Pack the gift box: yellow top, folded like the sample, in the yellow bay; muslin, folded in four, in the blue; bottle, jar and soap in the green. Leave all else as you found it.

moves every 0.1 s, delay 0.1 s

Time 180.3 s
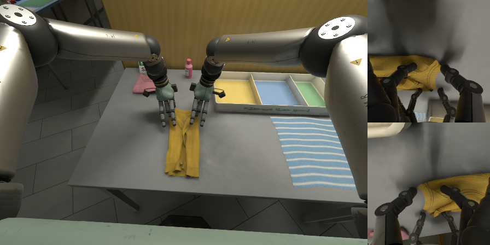C552 R515632376476597492497491400043t500468645i523602629m500530646r477602629e568532318 L488632373524597491508507599044t500532645i523398629m500470647r477398629e428529323 E503552

L500500499
L501501498
hold
hold
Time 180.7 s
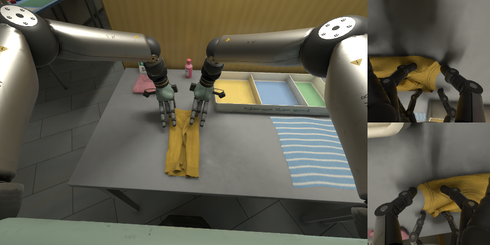C552 R515632376476597492497491400043t500468645i523602629m500530646r477602629e568532318 L488633373524597491508507599044t500532645i523398629m500470647r477398629e428530323 E503552

L500500499
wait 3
R500501498t500503500m500497500 Lt500497500m500504500
R500501497t500505500m500496500 L500499497t500495500m500505500
R500500495m500496500 L500499496m500505500
R500500495t500505500m500496500 L500499496t500495500m500505500
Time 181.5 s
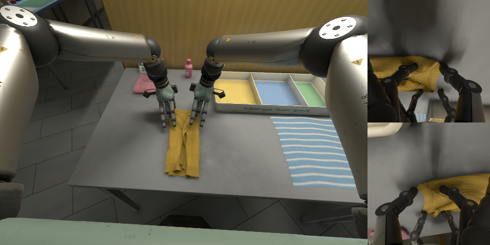C552 R515632375476597492497491400037t500471645i523602629m500527646r477602629e569532318 L488633372524597491508507599037t500528645i523398629m500474647r477398629e427529323 E503552

R500500496t500505500m500496500 L500499497t500495500m500505500
R501500496t500505500m500496500 L500499497m500505500
R501500495t500505500m500496500 L500500496t500496500m500505500
R500500495t500504500m500496500 L500500496t500496500m500505500
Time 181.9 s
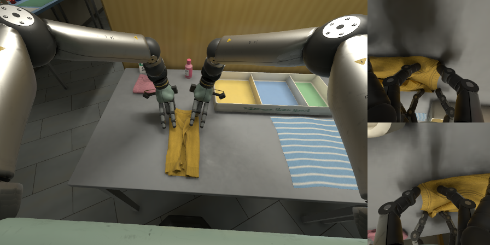C552 R515632374476597492497491400028t500476645i523602629m500522646r477602629e570531318 L488633371524597491508507599027t500523645i523398629m500479647r477398629e427529323 E503552

R500500496t500504500m500496500 L500499496t500496500m500505500
R500499496t500504500m500496500 L500500496t500496500m500505500
R500500496t500504500m500496500 L500500497t500496500m500505500
R500500497t500504500m500496500 L500500496t500496500m500506500
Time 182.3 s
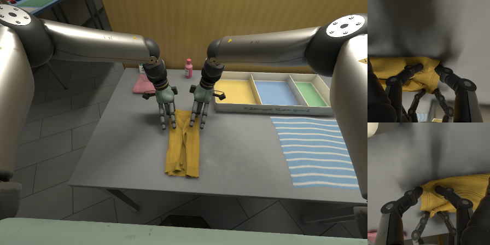C552 R515633373476597492497491400019t500481645i523602629m500518646r477602629e571531318 L488633370524597491508507599018t500519645i523398629m500483647r477398629e426529322 E503552

R500499496t500504500m500496500 L500500496t500496500m500506500
R500500496t500504500m500496500 L500500496t500496500m500506499
R500500496t500504500m500496500 L500499496t500496500m500506499
R500500496t500504500m500496500 L500500497t500495500m500506500
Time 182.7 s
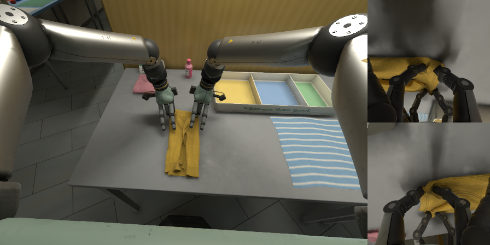C552 R515633371476597492497491400011t500484645i523602629m500514646r477602629e572531318 L488633369524597491508507599008t500515645i523398629m500489647r477398629e425529322 E503552

Rt500504500m500495500 L500500497t500495500
R500500498t500504500m500495500 Lt500495500m500505500
Rt500505500m500495500 Lt500494500m500506500
Rt500505500m500494500 Lt500494499m500507499
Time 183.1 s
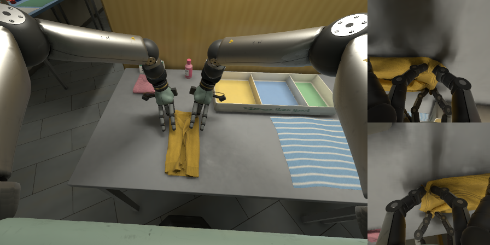C552 R515633371476597492497491400005t500488645i523602629m500510647r477602629e572531318 L488633368524597491508507599003t500512646i523398629m500492648r477398629e424529322 E503552

Rt500505500m500494500 Lt500493499m500503499
Rt500506500m500493499 Lt500493497m500511495
R500501499t500507499m500497498 Lt500484492i500504504m500525486r500505504
Rt500507497i500500501m500488495 Lt500477487i500506505m500537476r500506505
Rt500516492i500496503m500474487r500497503 Lt500475485i500506505m500540473r500506505
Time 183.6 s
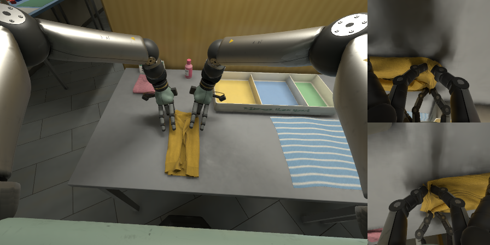C552 R515632371476597492497491400002t500491646i523603629m500510648r477602629e572531318 L488633368524597491508507599000t500510645i523399631m500492648r477400631e424529322 E503552

Rt500523486i500494505m500462476r500494505 Li500506505r500506505
Rt500525485i500491507m500459473r500494505 Li500506505r500506505
Ri500494504r500494505 Li500507505r500507505
R500499498501500500500t500525485i500497502r500494505 L500499499r500507504
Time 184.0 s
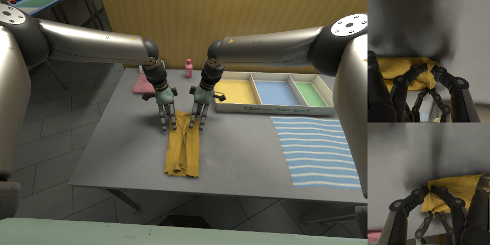C552 R514633371476597492497491400000t500491645i523592638m500509648r477597634e572531318 L488633368524597491508507599000t500509645i523407637m500492648r477407637e424529322 E503552

R500495497502501500500r500494505 L500495498501499500500r500507504
R501492496502501500500i500501499r500494504 L500492496502499500500i500504502r500507504
R501489496503500500500 L500489496503499500500i500504502r500507504
R500489495503501500500 L500488495503499500500i500504502r500506503
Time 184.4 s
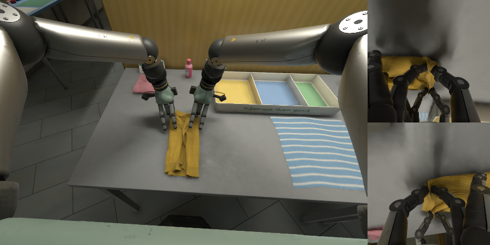C552 R515630370475597494497493400000t500491645i523586642m500509648r477588640e575528316 L488631367524597493507506600000t500509645i523413641m500492648r477415642e422527321 E503552

R500489494503501500500 L499489495503499500500i500505503
R500488495503501500500i500504497 L499488494503499500500i500505502r500503501
R500487494503501500500 L500487493503499500500i500504502r500503501
R501487492 L500487493i500503501
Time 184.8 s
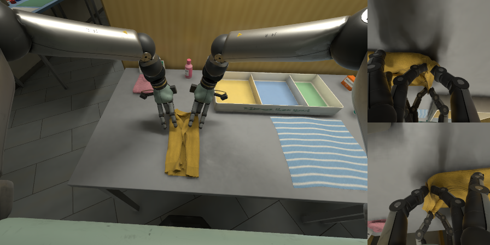C552 R514626368475597499495498400000t500491645i523584643m500509648r477585643e579525314 L488626365524597498505501600000t500509645i523419644m500492648r477421645e418523319 E503552

R500486491501500500500 L500486492501500500500i500503501
R500486491 L500485491
R500485490 L500486489
R500484489 L499485489
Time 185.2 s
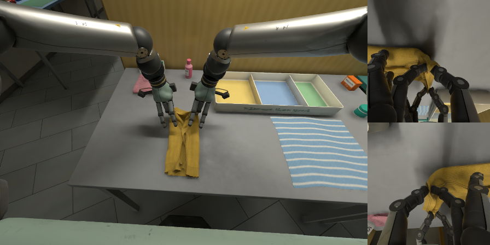C552 R514620365475597501495499400000t500491645i523584643m500509648r477585643e582521312 L488620362524597499505499600000t500509645i523422645m500492648r477423645e415520317 E503552

R499485487 L499485488
R500486487 L500485487
R500486487 L500486487
R499487486 L499487487
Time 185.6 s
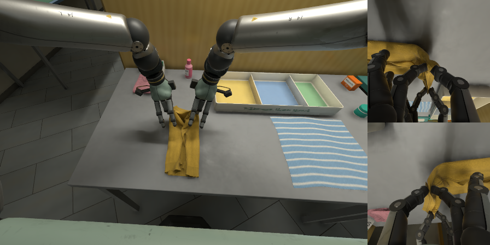C552 R514614360475597501495499400000t500491645i523584643m500509648r477585643e585517310 L487614357524597499505499600000t500509645i523422645m500492648r477423645e412516314 E503552

R499488486 L499488486
R500489486 L500489485
R500490486 L500490486e497492495
R500492486 L500491486
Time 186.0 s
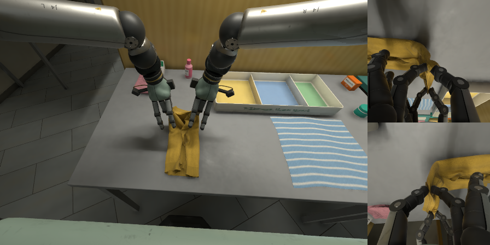C552 R514609354475597501495499400000t500491645i523584643m500509648r477585643e588514308 L487609352524597499505499600000t500509645i523422645m500492648r477423645e409513312 E503552

R500493486500500499500 L499493486
R499494486e501493496 L499494487
R499494488 L499494488
R500494489 L500494489
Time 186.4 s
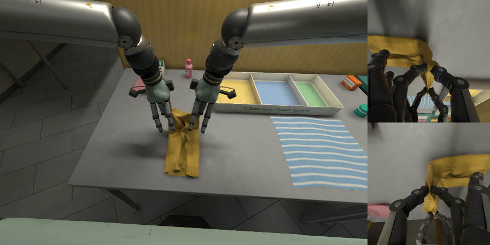C552 R513606349476597501495499400000t500491645i523584643m500509648r477585643e590511306 L486606346524597499505499600000t500509645i523422645m500492648r477423645e407511309 E503552

R500495489 L500495490
R500495490 L500495490
R500496490 L500495490
R500496492 L500496492
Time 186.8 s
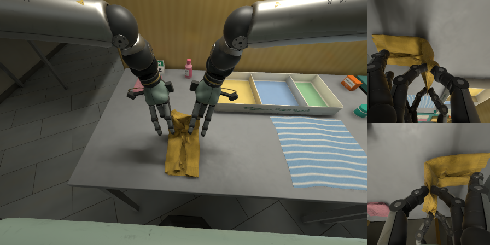C552 R513604345476597501495499400000t500491645i523584643m500509648r477585643e591510305 L486604342524597499505499600000t500509645i523422645m500492648r477423645e405510308 E503552

hold
hold
hold
hold
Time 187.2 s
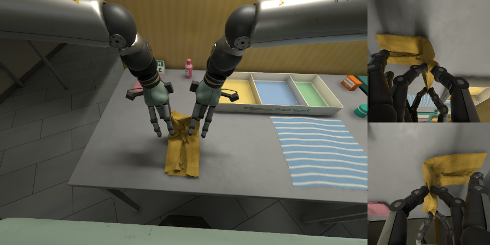C552 R513604343476597500495499400000t500491645i523584643m500509648r477585643e592510304 L486604341524597499505499600000t500509645i523422645m500492648r477423645e405510308 E503552

hold
hold
R500500495 L500500495
R500501492 L500501492500500501500
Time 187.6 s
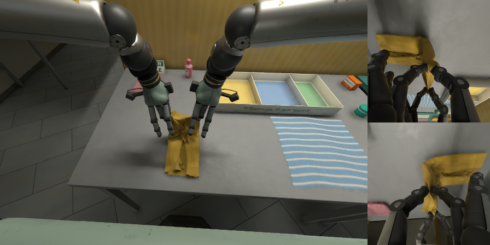C552 R513604343476597500495499400000t500491645i523584643m500509648r477585643e592510304 L486604340524597499505500600000t500509645i523422645m500492648r477423645e404510308 E503552

R500502490500500499500 L501501490
R500501489 L501501489
R500501489 L500502489500500501500
R499501489500500499500 L500502489
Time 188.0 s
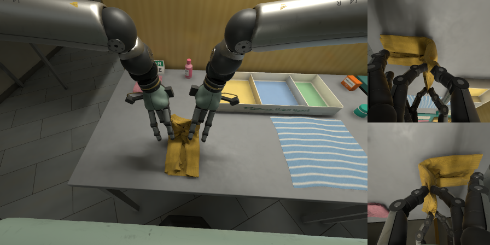C552 R513605339477597500495499400000t500491645i523584643m500509648r477585643e593510304 L486605337523597499505500600000t500509645i523422645m500492648r477423645e404510308 E503552

R500502488 L501502488500500501500
R500502487500500499500 L500502487501500501500
R500503486500500499500 L500502485501500502500
R499503485500500498500 L501502485500500502500e504498501
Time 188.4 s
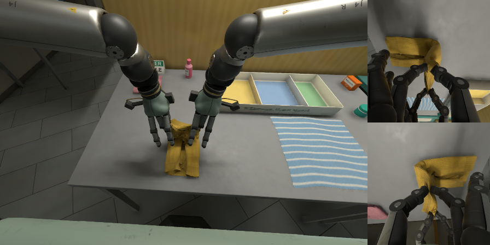C552 R513606334479598500495499400000t500491645i523584643m500509648r477585643e593510304 L486606331521598500505499600000t500509645i523422645m500492648r477423645e404510308 E503552

R499504484 L501504485e504497500
R500504484500500499500 L500505485500500501500
R500506484e499499500 L500506484500500501500
R500507484e499499500 L501507483
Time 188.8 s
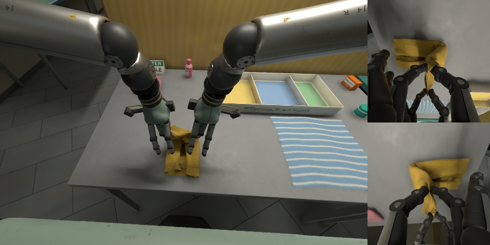C552 R513608327480598500495499400000t500491645i523584643m500509648r477585643e593510304 L486608325519598500505499600000t500509645i523422645m500492648r477423645e405509308 E503552

R500508484e500502501 L501508484
R500509484e500506503 L501509485
R500509485 L501510485
R500510486 L500510485
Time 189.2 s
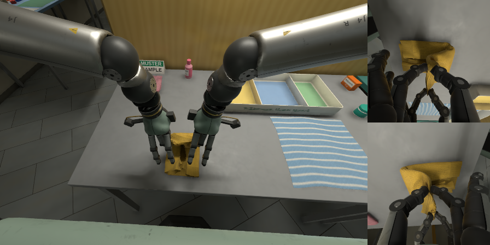C552 R512613321480598500495499400000t500491645i523584643m500509648r477585643e593511304 L487613319519598500505499600000t500509645i523422645m500492648r477423645e405511309 E503552

R500510486 L500510486
R500510486 L500510487
R500510488 L500510488
R500510489 L500510489
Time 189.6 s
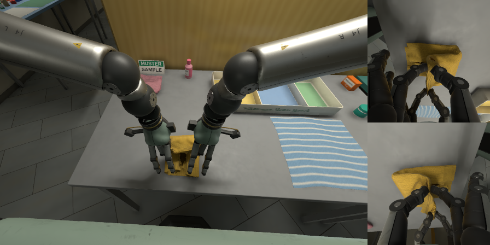C552 R512617315480598500495499400000t500491645i523584643m500509648r477585643e593514306 L487617313519598500505499600000t500509645i523422645m500492648r477423645e406514311 E503552

R500509489 L500510490
R500508491 L500509491
R500508492 L501508492
R500508492 L501508492
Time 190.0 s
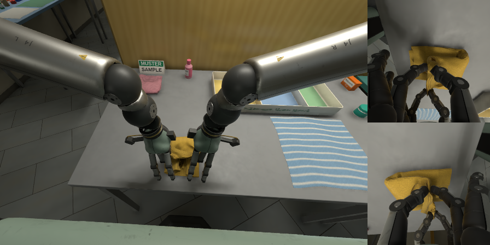C552 R512621312480598500495499400000t500491645i523584643m500509648r477585643e592517307 L487622310519598500505499600000t500509645i523422645m500492648r477423645e407516312 E503552

R500508493 L500508493
R500508494 L500507494
R500507494501500499500 L501506494
R500506494 L500506494
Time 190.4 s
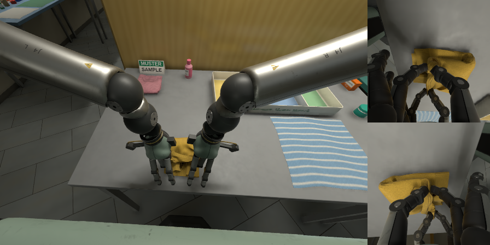C552 R512625309481598500495499400000t500491645i523584643m500509648r477585643e591519309 L487625307519598500505499600000t500509645i523422645m500492648r477423645e408518314 E503552

R500503496500500500500 L500504496
hold
hold
hold
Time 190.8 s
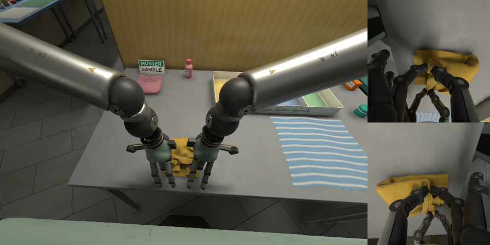C552 R512626308481598500495499400000t500491645i523584643m500509648r477585643e591519309 L487626307519598500505499600000t500509645i523422645m500492648r477423645e409519314 E503552

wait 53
R501501500 L500500500
R501501501 L500501501
R500502502 L500502503
R500502503 L500502503
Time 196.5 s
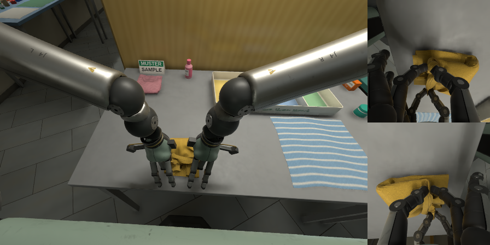C552 R512626309481598500495499400000t500491645i523584643m500509648r477585642e591520309 L487627307519598500505499600000t500509645i523422645m500492648r477423645e409520315 E503552

R501503504 L500502503
R501502504 L500503504
R500502504 L500503504
R500502504 L500502503
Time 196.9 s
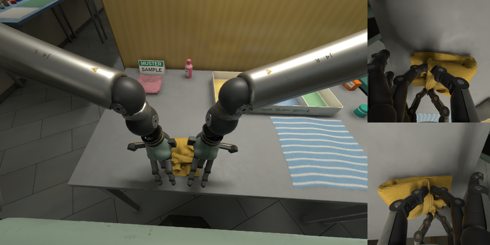C552 R512628311481598500495499400000t500491645i523584643m500509648r477585642e591521310 L487628309519598500505500600000t500509645i523422645m500492648r477423645e409521315 E503552

R501502503 L500502503
R501502502 L500501502501500501500
hold
hold
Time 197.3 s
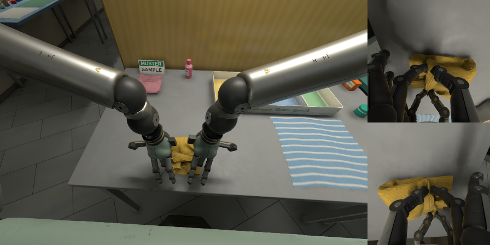C552 R513629313481598500495499400000t500491645i523584643m500509648r477585642e591522310 L487629311518598500505499600000t500509645i523422645m500492648r477423645e409521315 E503552

L500500499
hold
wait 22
R500500497i500505497r500504497 L501500498499500500500m500539473
R500500495499500499500t500519489m500468480 L501500496498500500500t500482489i500495498m500531480r500495498e501498500
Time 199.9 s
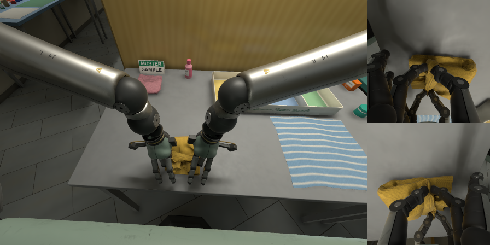C552 R513629312481598500495499400000t500491645i523584643m500509648r477586642e591522310 L487629310518598500505499600000t500509645i523422645m500492648r477423645e409521315 E503552

R500500495498499499500t500502496i500510493m500489493r500511492e496497500 L500499495498501500500t500498497i500487493m500509493r500487493
R500499495498499499500t500487499i500514490m500509498r500516488 L500499495498501500500t500512500i500479487m500489499r500479487
R500499495498500499500t500484500i500511491m500515499r500516487 L501500495498500500500t500515500m500484499
R500499494498500500500t500483500i500509493m500517500r500511491 L501500494498500501500t500516501i500488491m500482501r500488491
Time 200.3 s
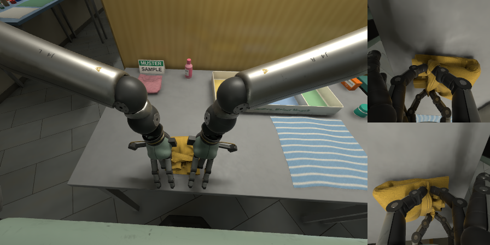C552 R513628310482598497496496400014t500483644i523594636m500515646r477597634e590520310 L487629309518598496506503600014t500517644i523404635m500485646r477404635e410520315 E503552

R500500494498500500500t500489501m500510501r500507494 L500500494498500501500t500513500i500493494m500490500r500493494
R500500494498500499500t500496500m500503500r500504496 L500499494498500500500t500510500m500497500
R500499494498500499500t500501500i500504497m500499500 L500499494498500500500i500498498m500501500
R500499494498499500500i500504496m500499500 L500500494498501500500
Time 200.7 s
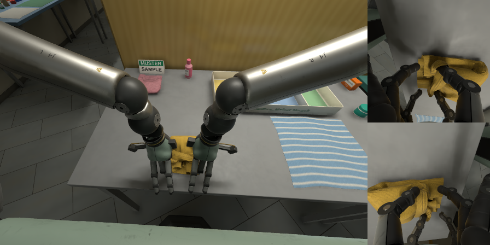C552 R513628308483598494496493400032t500474645i523599632m500524646r477602630e589520310 L487628306518598493506506600035t500529645i523398629m500476646r477398629e410521315 E503552

R500500494498499500500 L501500494498501500500t500501500
R500500494498500500500 L501500495498500501500t500499500
R500499494498500500500 L500500494497500501500t500498500
R500499494497500499500 L500500494t500497501
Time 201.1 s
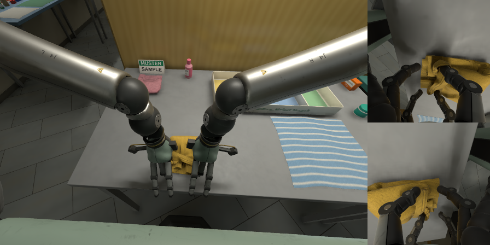C552 R512628306483598491496490401030t500475645i523602629m500523646r477602629e589521310 L487629304517598490507509599035t500530645i523398629m500477646r477397629e410521316 E503552

R500500494 L500499494498501500500t500496501
R500500493498499500500 L500499494498501500500t500496501
R500500493498499500500 L500500494498500500500t500496500
R500500494498500500500 L501500494498500501500
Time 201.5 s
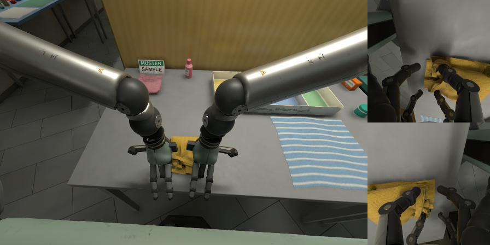C552 R513629303484598487497487401030t500475645i523602629m500523646r477602629e589521311 L487629302517598487507512599031t500526645i523398629m500477646r477397629e410521316 E503552

R500500493498500500500 L500500494498500501500
R500499493498499500500 L500500493498500500500
R500499493498499499500 L500500493498500500500
R500500494498500499500 L500499494498501500500
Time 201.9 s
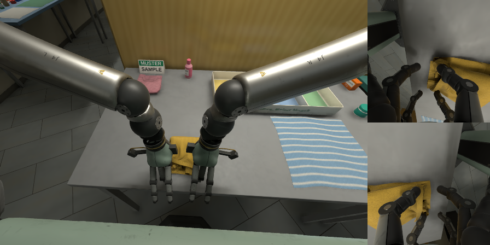C552 R512629301485598484498484401030t500475645i523602629m500523646r477602629e589522311 L487629299516597484507515599030t500525645i523398629m500477646r477397629e411522316 E503552

R500500496
L500500498
Lt500500499
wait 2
Rt500501500
Rt500501501
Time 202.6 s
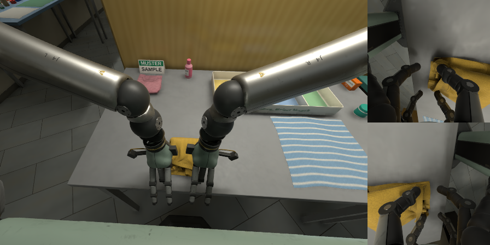C552 R512629300485597483497483402029t500476646i523602629m500523646r477602629e589522311 L487629298516597482508516598030t500525644i523398629m500477646r477397629e411522316 E503552

hold
hold
hold
hold
Lt500500501
Rt500500499
hold
Lt500499500
hold
Rt500499500
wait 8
R502493499 L499493499500500501500
R503487500 L497486500
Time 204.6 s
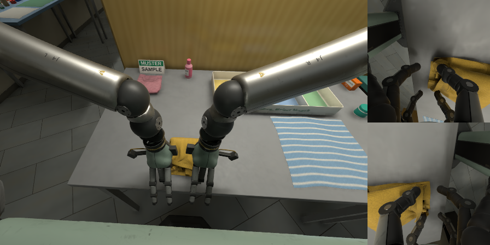C552 R513628300485597483497483402030t500475645i523602629m500523646r477602629e589521310 L487628298515597482508517598030t500525645i523398629m500477646r477397629e411521316 E503552

R505483501 L495482501e492487492
R507482503 L492482503e490486490
R510482507 L490482507501500501500
R512482510502500499500 L488482511502500502500
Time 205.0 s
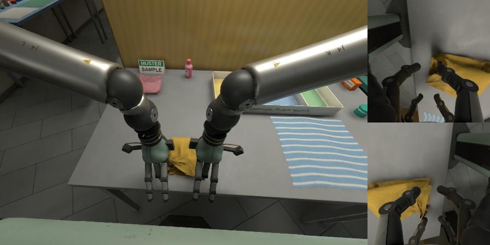C552 R516621302485597483497483402030t500475645i523602629m500523646r477602629e594517307 L483621300515597483508516598030t500525645i523398629m500477646r477397629e406516312 E503552

R514483514503500498500 L486482514502499502500
R515485515503500498500e507487489 L484484515502499502500
R514487514502500498500 L485487515503500502500
R512488512502500498500 L487489513503500502500
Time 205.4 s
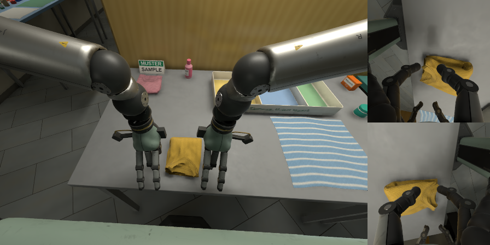C552 R522614308487598487497487401030t500475645i523602629m500523646r477602629e598511302 L477614307512598486507513599030t500525645i523398629m500477646r477397629e401512307 E503552

R511490511502501498500 L489490511502500502500
R509493509 L491491509502500502500
R505495505501500499500 L495494505
hold
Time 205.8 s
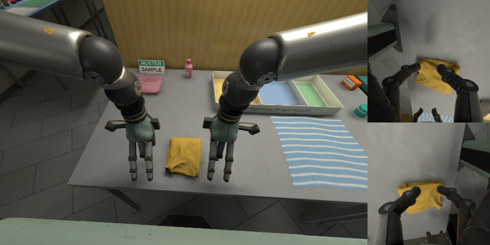C552 R526611312489599489496489401030t500475645i523602629m500523646r477602629e599509300 L473611311510599489507510599030t500525645i523398629m500477646r477397629e398510304 E503552

hold
R500500499
hold
Rt500493503i500496504m500507503r500496504
Rt500476506i500488510m500522505r500487510
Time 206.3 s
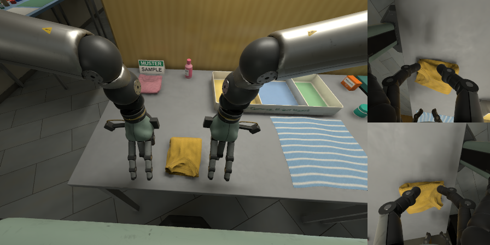C552 R526611313489599489496489401033t500474645i523602630m500525647r477602629e599509300 L473611311510599489506510599030t500525645i523398629m500477646r477397629e398510304 E503552

Rt500463503i500478514m500540502r500478514
Rt500459498i500480512m500540497r500478513
Ri500484508m500526496r500483509
Ri500490504m500515496
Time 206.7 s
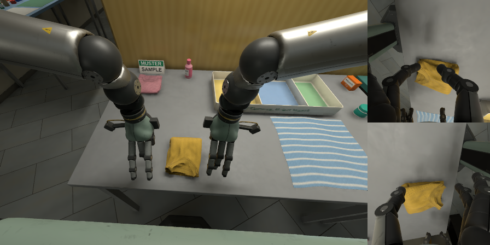C552 R526611312489599489496489401114t500435648i523580644m500567648r477579645e599509300 L473611311510599489506510599030t500525645i523398629m500477646r477397629e398510304 E503552

Rt500488496r500495502
Ri500497501m500504499
Rt500498499i500497501m500499500r500498500
R498499501501500500500t500504499i500494500m500494500r500495500 L498499500
